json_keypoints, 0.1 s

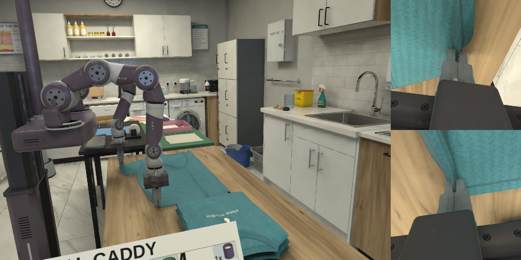R 367 -228 820, 0 0 -100, 100 1 0, 3. L 240 283 835, 1 0 -100, -100 0 -1, 4. Base. Camera 251 -1245 1346, 26 94 -22, 96 -28 -4
{"right": {"points": [367.7, -227.8, 940.4, 355.7, -227.8, 820.4, 379.1, -227.5, 820.4]}, "left": {"points": [238.6, 282.5, 955.4, 228.5, 282.6, 835.2, 252.0, 282.6, 835.5]}, "base": [0.0, 0.0, 0.000]}

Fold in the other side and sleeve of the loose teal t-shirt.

{"right": {"points": [369.1, -227.5, 944.8, 357.8, -227.7, 824.8, 379.6, -227.4, 824.8]}, "left": {"points": [243.7, 282.5, 970.7, 233.9, 282.5, 850.5, 256.3, 282.5, 850.8]}, "base": [-0.1, 0.0, 0.000]}
